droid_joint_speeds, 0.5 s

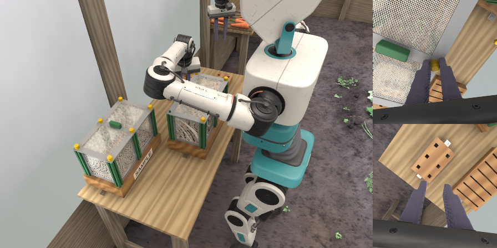R joints 113 66 -99 93 -80 102 -101, 449 -400 308, 0 0 -100, 78 62 0, 32. L joints 106 17 -100 97 -81 73 28, 451 -13 239, 12 -14 -98, 78 63 0, 17. Torso joints 383. Base. Camera -82 867 1025, 37 -61 -70, -87 -48 -4

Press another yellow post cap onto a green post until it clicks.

[0.01, 0.01, 0.00, 0.02, 0.00, 0.00, 0.01, 0.75, 0.05, 0.01, 0.04, 0.00, 0.05, 0.05, 0.00, 1.00, 0.001, 0.000, 0.000, 0.000]
